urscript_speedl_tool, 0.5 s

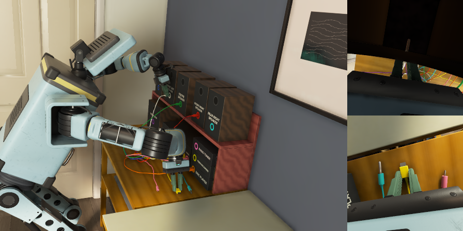R 89 762 1218, 15 93 -35, -93 0 -38, 17. L 5 487 1760, 33 93 14, 39 0 -92, 11. Base. Camera 1537, 3 33 94, 100 -9 0

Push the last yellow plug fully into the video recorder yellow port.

speedl(in_tool([0.000, 0.000, 0.000, 0.00, 0.00, 0.00]), a=5) # right
rq_move(255) # right
speedl(in_tool([0.009, -0.001, 0.004, 0.01, 0.03, -0.01]), a=5) # left
rq_move(254) # left
set_base([0.000, 0.000, 0.000])
